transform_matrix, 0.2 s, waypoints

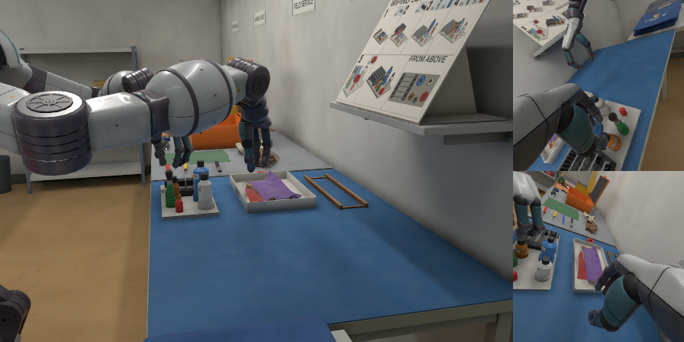R 854 -41 174, 0 1 -100, 39 92 0, 44, tips 21 26 153, 30 90 154, 5 90 154. L 614 149 142, -2 -1 -100, -87 50 1, 29, tips 22 -33 153, 30 -82 154, 5 -83 154. Base. Camera 765 -1241 455, 7 97 -25, 100 -8 -2
right matrix: -0.922 0.388 -0.003 0.854 0.388 0.922 0.006 -0.041 0.005 0.004 -1.000 0.174; gripper: 0.044; thumb: 0.021 0.026 0.153; index: 0.030 0.090 0.154; middle: 0.005 0.090 0.154
left matrix: -0.501 -0.865 -0.020 0.614 -0.865 0.501 -0.010 0.149 0.019 0.012 -1.000 0.142; gripper: 0.029; thumb: 0.022 -0.033 0.153; index: 0.030 -0.082 0.154; middle: 0.005 -0.083 0.154
base: 0.000 0.000 0.000

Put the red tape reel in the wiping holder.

right matrix: -0.922 0.388 -0.003 0.854 0.388 0.922 0.006 -0.041 0.005 0.004 -1.000 0.173
left matrix: -0.502 -0.865 -0.022 0.613 -0.865 0.502 -0.009 0.149 0.019 0.014 -1.000 0.156
